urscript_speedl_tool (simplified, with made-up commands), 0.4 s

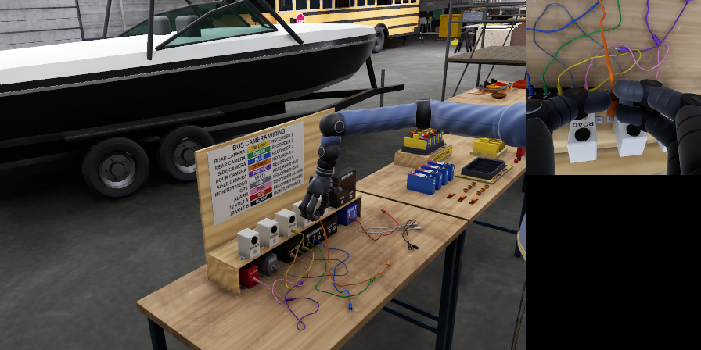R 152 751 1522, -23 97 -3, -66 -18 -73, 2, tips 0 -14 159, 15 9 159, -15 13 161. Base. Camera 1012, -2 35 94, 100 5 0

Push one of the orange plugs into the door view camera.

speedl(in_tool([-0.089, 0.089, 0.226, 0.35, -0.04, -0.06]), a=5)
rq_move(255)
set_thumb([0.000, 0.000, 0.000])
set_index([0.000, 0.000, 0.000])
set_middle([0.000, 0.000, 0.000])
set_base([0.000, 0.000, 0.000])
